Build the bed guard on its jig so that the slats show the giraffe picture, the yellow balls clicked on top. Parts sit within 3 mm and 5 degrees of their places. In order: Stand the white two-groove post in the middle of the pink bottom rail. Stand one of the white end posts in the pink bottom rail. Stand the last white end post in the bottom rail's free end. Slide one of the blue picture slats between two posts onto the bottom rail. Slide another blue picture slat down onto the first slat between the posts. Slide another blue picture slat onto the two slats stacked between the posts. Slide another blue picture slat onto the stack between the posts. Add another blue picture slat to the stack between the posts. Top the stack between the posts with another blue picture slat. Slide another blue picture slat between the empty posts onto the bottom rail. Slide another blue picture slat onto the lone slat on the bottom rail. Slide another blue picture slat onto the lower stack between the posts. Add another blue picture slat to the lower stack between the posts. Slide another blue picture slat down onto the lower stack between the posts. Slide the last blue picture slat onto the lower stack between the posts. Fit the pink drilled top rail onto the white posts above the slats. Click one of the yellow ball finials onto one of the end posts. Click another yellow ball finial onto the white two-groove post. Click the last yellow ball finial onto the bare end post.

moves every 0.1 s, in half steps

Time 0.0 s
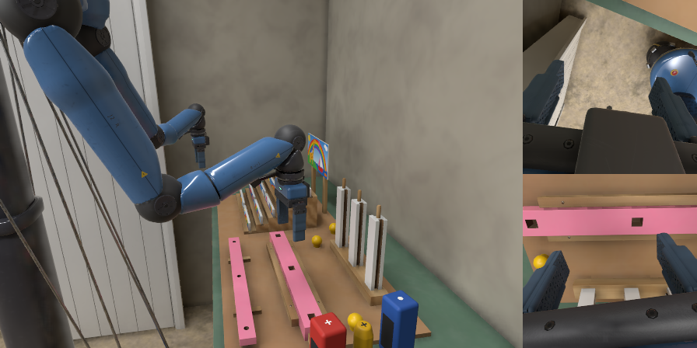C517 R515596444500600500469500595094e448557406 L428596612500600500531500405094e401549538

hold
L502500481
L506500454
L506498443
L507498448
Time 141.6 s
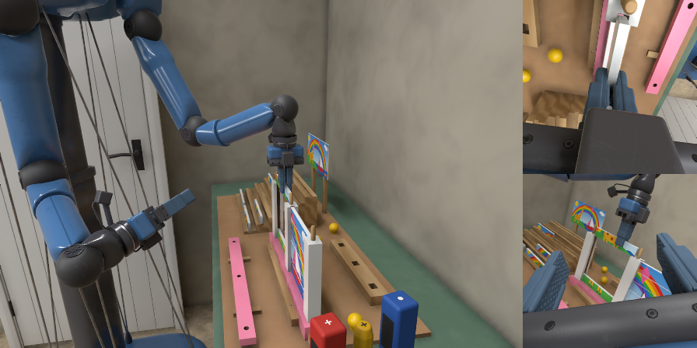C517 R453566425559481578563451440094e370553439 L515581475500600500401500485008e447542514

L500506500
L500532500
L500562500
L500582500
L500592500
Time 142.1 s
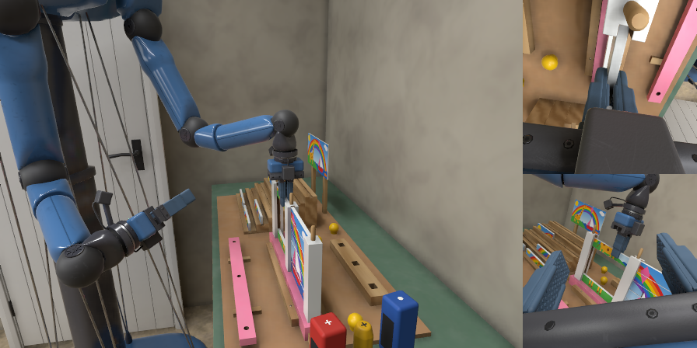C517 R453566425559481578563451440094e370553439 L515593475500600500401500485008e445542514

L500598500
L500596500
L500580500
L498560500
L500540500
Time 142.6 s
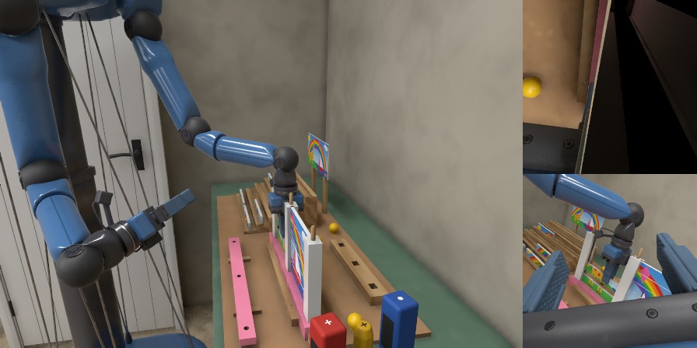C517 R453566425559481578563451440094e370553439 L514617475500600500401500485008e446542514

L500524500500500498512
L498510500
L498504500
hold
L500500500
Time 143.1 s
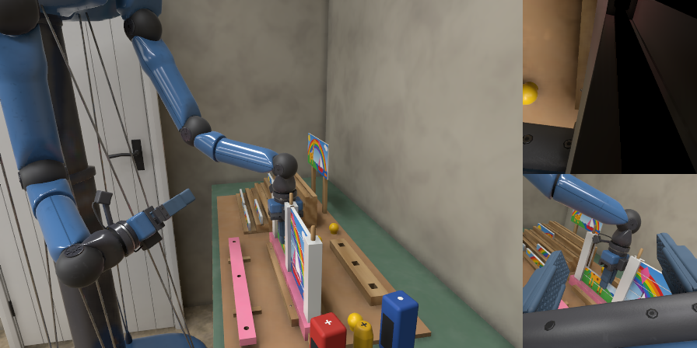C517 R453566425559481578563451440094e370553439 L514620475501600500401501485013e447542514

hold
hold
hold
L498472500
L490448502
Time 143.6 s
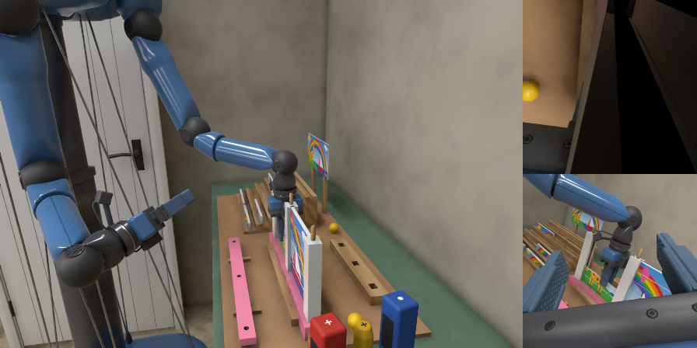C517 R453566425559481578563451440094e370553439 L514618475501600500401501485020e446542514

L457448509
L418460518
L397472537
L400482559
L426498588
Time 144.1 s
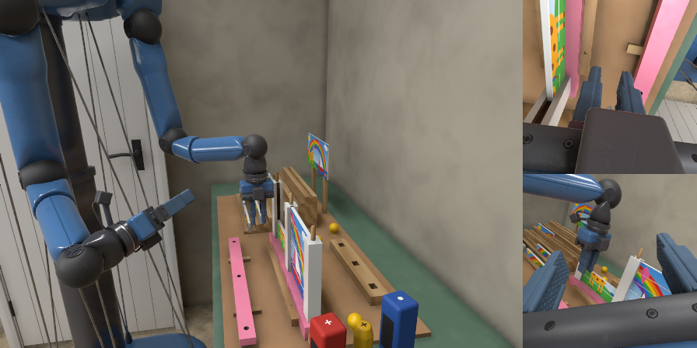C517 R453566425559480578563451440094e370553439 L492608485501600499401501485020e425551525

L457510611
L473518620
L479522622
L482522624
L482520624
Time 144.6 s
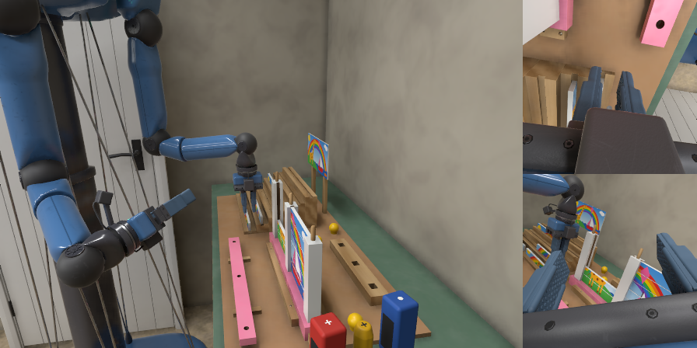C517 R453566425559481578563451440094e370553439 L485613519501600499401500485020e408553536

L482520624
L482520624
L482520624
L482522624
L484522625
